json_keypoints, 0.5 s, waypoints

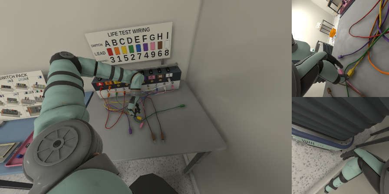R 57 -299 383, -21 -43 -88, 50 72 -47, 81, tips 13 -10 103, 18 89 104, 3 90 105. L 335 353 893, 5 -29 -95, 99 17 0, 12, tips 13 -22 105, 13 -56 105, 6 -36 62. Base. Head 41 37. Camera 138 58 1347, 51 52 -68, 65 -76 -10
{"right": {"points": [82.3, -247.9, 488.4, 31.7, -335.6, 406.7, 82.2, -262.7, 359.2], "thumb": [12.6, -10.4, 103.3], "index": [17.8, 89.0, 104.3], "middle": [3.4, 89.7, 105.3]}, "left": {"points": [328.6, 387.7, 1008.0, 350.9, 355.4, 893.4, 319.3, 349.9, 893.3], "thumb": [13.0, -21.7, 104.5], "index": [12.8, -56.4, 105.1], "middle": [5.6, -36.2, 62.1]}, "base": [0.0, 0.0, 0.000], "head": [0.712, 0.640]}

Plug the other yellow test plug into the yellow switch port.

{"right": {"points": [82.4, -247.8, 488.3, 31.8, -335.5, 406.6, 82.2, -262.6, 359.1], "thumb": [12.6, -10.3, 103.3], "middle": [3.4, 89.6, 105.3]}, "left": {"points": [330.1, 383.2, 977.5, 351.6, 351.1, 862.8, 319.6, 345.9, 862.8], "thumb": [13.6, -21.8, 104.8], "index": [12.8, -56.9, 105.5], "middle": [5.6, -36.5, 61.9]}, "base": [0.0, 0.1, 0.000]}
